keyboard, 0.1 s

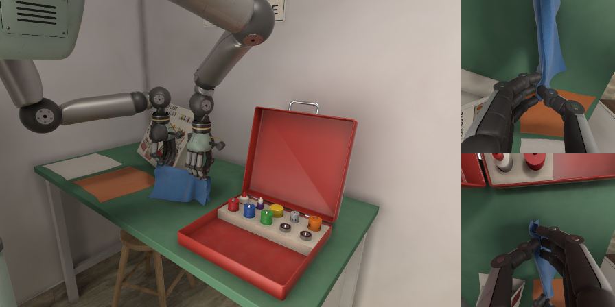R -86 367 887, 0 100 0, -60 0 -80, 1, tips 0 -8 143, 23 6 145, 0 11 147, -23 7 145. L -240 366 998, 0 100 1, -61 1 -79, 0, tips 0 7 143, 23 -4 145, 0 -10 147, -23 -5 145. Base. Camera 481, 1 31 95, 100 -2 0

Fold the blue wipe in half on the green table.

R> r8 x1 L> r7
